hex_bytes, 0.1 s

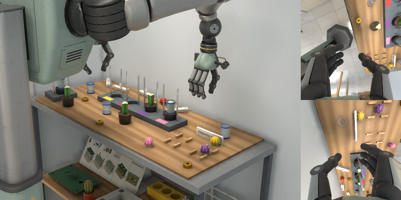R 202 567 1558, -3 100 -4, -73 -5 -68, 48, tips 0 -34 145, 23 33 147, 0 33 146, -23 33 147. L -187 469 1521, -3 100 -1, 93 3 35, 38, tips 0 29 145, 23 -27 146, 0 -27 146, -23 -27 146. Base. Camera 1578, 0 36 93, 100 -1 0

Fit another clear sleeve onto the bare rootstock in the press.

91E7AC8BF80E8007FF9D5800800800800800800800800800800800800800800800800800800B2D800800800800800800800800800800800800800800800
